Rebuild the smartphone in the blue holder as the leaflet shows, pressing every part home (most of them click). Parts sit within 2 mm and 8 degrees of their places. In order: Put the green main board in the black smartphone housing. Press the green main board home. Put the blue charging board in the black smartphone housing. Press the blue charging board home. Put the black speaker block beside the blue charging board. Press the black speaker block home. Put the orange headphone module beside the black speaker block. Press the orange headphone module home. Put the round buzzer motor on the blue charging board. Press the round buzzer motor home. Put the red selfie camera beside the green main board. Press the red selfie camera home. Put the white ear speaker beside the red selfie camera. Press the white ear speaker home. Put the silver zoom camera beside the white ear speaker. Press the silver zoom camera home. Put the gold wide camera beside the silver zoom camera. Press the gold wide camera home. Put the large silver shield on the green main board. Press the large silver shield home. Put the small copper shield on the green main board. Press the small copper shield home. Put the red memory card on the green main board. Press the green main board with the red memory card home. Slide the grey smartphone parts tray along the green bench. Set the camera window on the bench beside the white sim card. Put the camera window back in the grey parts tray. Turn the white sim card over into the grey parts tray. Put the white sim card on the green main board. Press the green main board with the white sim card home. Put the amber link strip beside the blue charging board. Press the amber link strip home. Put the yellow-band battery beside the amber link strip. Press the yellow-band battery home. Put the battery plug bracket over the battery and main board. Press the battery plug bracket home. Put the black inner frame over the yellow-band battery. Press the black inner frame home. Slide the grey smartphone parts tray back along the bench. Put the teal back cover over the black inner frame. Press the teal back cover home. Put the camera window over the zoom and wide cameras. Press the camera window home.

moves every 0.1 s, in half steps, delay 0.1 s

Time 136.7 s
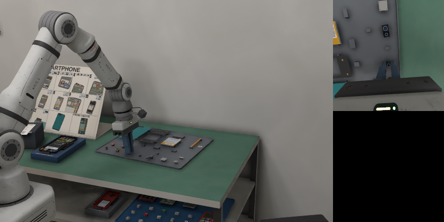C518 R467677675512599494453500412012e419552629

hold
R500500500500500500497
hold
hold
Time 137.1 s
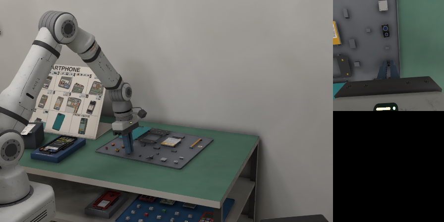C518 R467677675512599494453500412009e419552629

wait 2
R500488500
R500474500
R496458498
R487452498
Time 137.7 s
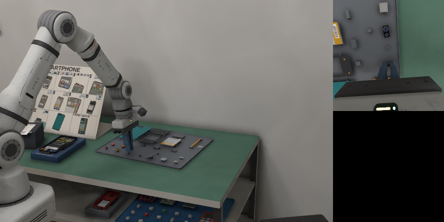C518 R467674675512599494453500412009e418551628

R458456497498498501500
R430470496
R407484493496496500500
R400492493
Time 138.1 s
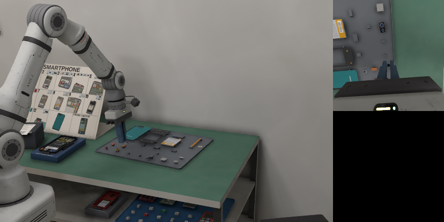C518 R456665675512599493454499411009e408544622

R397498492497496502500
R397500492498496504500
R397500492497498502500
R397500492497498502500
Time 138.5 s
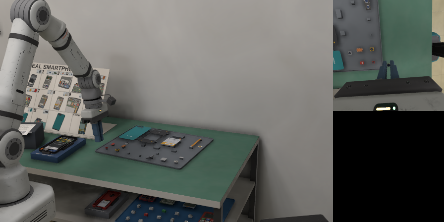C518 R437665673511599491457497410009e400541620

R396500495496496505500
R398500494496496505500
R398502494
R403504494497498502500
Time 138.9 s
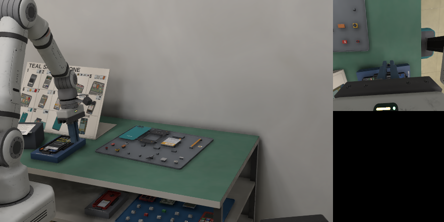C518 R414665672510599489459494409009e391538618

R420508495
R441514496498498504500
R467522499499498503500
R488526500
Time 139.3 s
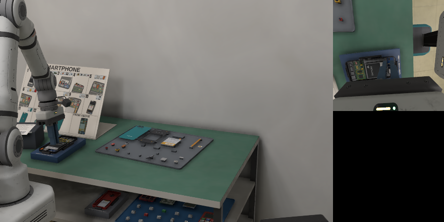C518 R396667671510599487461491408009e384538620

R498522501
R500514500
R500506500
hold
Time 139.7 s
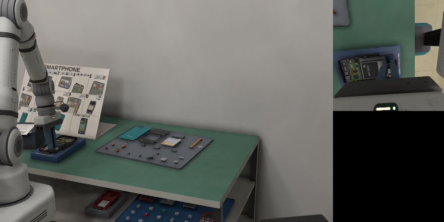C518 R395671671509599487461491408009e384539622

hold
R500500500
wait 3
R500502500
hold
hold
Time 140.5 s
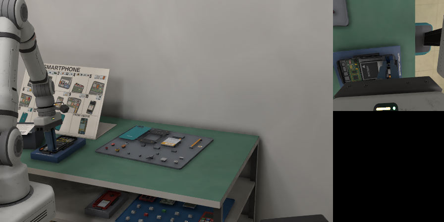C518 R395672671509599487461491408009e384540623

hold
R500500500500500500505
hold
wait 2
R500496500
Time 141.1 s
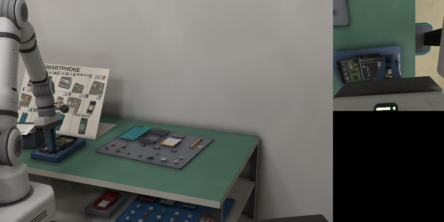C518 R395672671509599487461491408014e384540623

R500492500
R502492499
R502494499
R500498500
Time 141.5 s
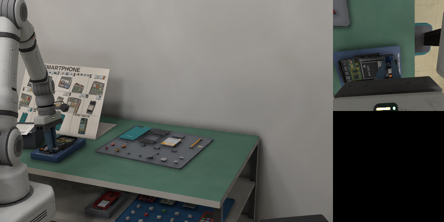C518 R396670671509599487461491408014e384539622

hold
hold
R497502502514500512495
R492502507527502521500
R498502504520502514500
